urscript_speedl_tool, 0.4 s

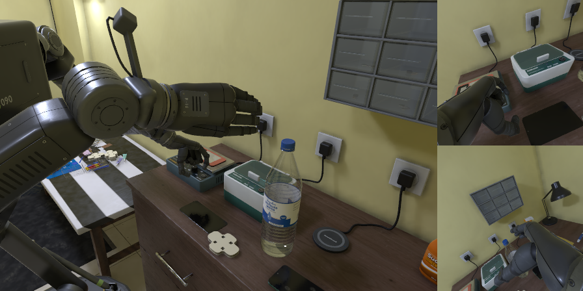R 2 170 497, 18 46 87, 98 -12 -14, 96, tips 15 -12 123, 21 106 124, 4 106 125, -13 107 122, -28 104 102. L -69 506 842, 26 92 -29, -74 0 -67, 33, tips 16 -13 116, 16 -80 116, 6 -43 73, -10 -40 65, -22 -39 59. Camera 606, 0 44 90, 100 0 0

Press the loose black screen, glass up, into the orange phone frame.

speedl(in_tool([-0.001, 0.001, -0.001, 0.00, 0.00, 0.00]), a=5) # right
rq_move(0) # right
set_thumb([0.000, 0.000, 0.000]) # right
set_index([0.000, 0.000, 0.000]) # right
set_middle([0.000, 0.000, 0.000]) # right
set_ring([0.000, 0.000, 0.000]) # right
set_little([0.000, 0.000, 0.000]) # right
speedl(in_tool([0.119, 0.093, 0.133, 0.00, 0.01, 0.00]), a=5) # left
rq_move(144) # left
set_thumb([0.000, 0.016, 0.003]) # left
set_index([-0.003, -0.019, 0.009]) # left
set_middle([0.000, 0.000, 0.002]) # left
set_ring([0.000, 0.000, 0.000]) # left
set_little([0.000, 0.000, 0.000]) # left
